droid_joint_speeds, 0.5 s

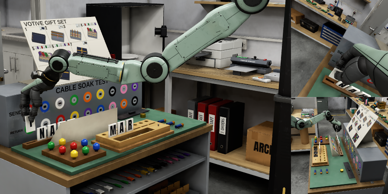R joints -28 46 54 -17 -66 45, 793 351 135, 3 17 -98, 98 -19 0, 1, tips 19 45 148, 31 65 150, 9 66 150, -13 49 71. Torso joints 727. Base. Camera -462 1568 627, 51 -83 -24, -85 -52 1

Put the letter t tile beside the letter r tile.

[0.04, -0.03, 0.70, 0.08, -0.62, -0.24, 1.00, 0.000, 0.000, 0.000, 0.000, 0.000, 0.000, 0.000, 0.000, 0.000, -0.002, 0.005, -0.005, 0.000, 0.000, 0.000, 0.000]
